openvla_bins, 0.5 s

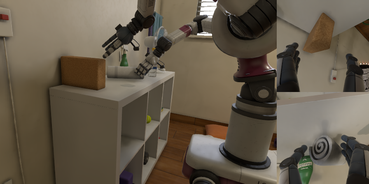R 28 -125 1187, -58 76 30, -37 8 -92, 94, tips 0 -54 146, 23 58 147, 0 58 147, -23 61 147. L -150 -194 850, -77 61 20, 10 42 -90, 126, tips 0 76 145, 23 -74 147, 0 -74 147, -23 -74 147. Camera 997, 6 -97 -25

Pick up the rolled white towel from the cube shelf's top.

112 125 123 143 83 119 221 128 119 127 128 132 128 128 132 128 128 133 127 128 128 128 128 128 128 255 128 128 128 128 128 128 128 128 128 128 128 128
